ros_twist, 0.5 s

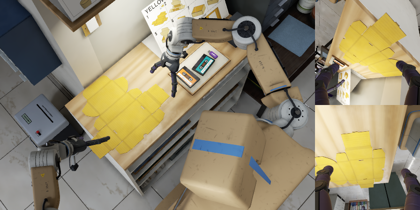R 491 -180 145, -1 42 -91, -99 13 7, 126, tips 0 -74 146, 0 74 147. L 506 183 149, 8 -62 -78, 73 57 -38, 110, tips 0 64 146, 0 -63 147. Base. Camera -8 224 1347, 33 -24 -91, -69 -72 -6

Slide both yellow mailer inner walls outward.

right_twist: {linear: {x: 0.008, y: 0.031, z: -0.085}, angular: {x: 0.01, y: -0.06, z: 0.12}}
right_gripper: {position: 0.126}
right_thumb: {thumb_x: 0.000, thumb_y: 0.000, thumb_z: 0.000}
right_index: {index_x: 0.000, index_y: 0.000, index_z: 0.000}
left_twist: {linear: {x: 0.062, y: -0.049, z: -0.065}, angular: {x: 0.00, y: 0.00, z: 0.00}}
left_gripper: {position: 0.081}
left_thumb: {thumb_x: 0.000, thumb_y: -0.022, thumb_z: 0.000}
left_index: {index_x: 0.000, index_y: 0.039, index_z: 0.000}
cmd_vel: {linear: {x: 0.000, y: 0.000}, angular: {z: 0.000}}
